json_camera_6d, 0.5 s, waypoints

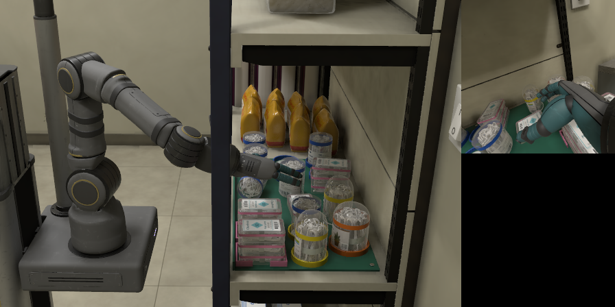R 100 37 1222, 52 17 84, 79 28 -55, 71, tips 13 -2 105, 17 81 105, 3 81 105. Base. Camera 631, 0 -92 -40
{"arm": {"position": [0.100, 0.037, 1.222], "rotation": [0.324, -0.946, -0.011, 0.788, 0.276, -0.550], "gripper": 0.071, "thumb": [0.013, -0.002, 0.105], "index": [0.017, 0.081, 0.105], "middle": [0.003, 0.081, 0.105]}, "base": [0.000, 0.000, 0.000]}

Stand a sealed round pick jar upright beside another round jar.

{"arm": {"position": [0.044, 0.030, 1.316], "rotation": [0.156, -0.983, -0.100, 0.898, 0.183, -0.400], "gripper": 0.071, "thumb": [0.013, -0.003, 0.105], "index": [0.017, 0.082, 0.105], "middle": [0.003, 0.081, 0.105]}, "base": [0.000, 0.000, 0.000]}
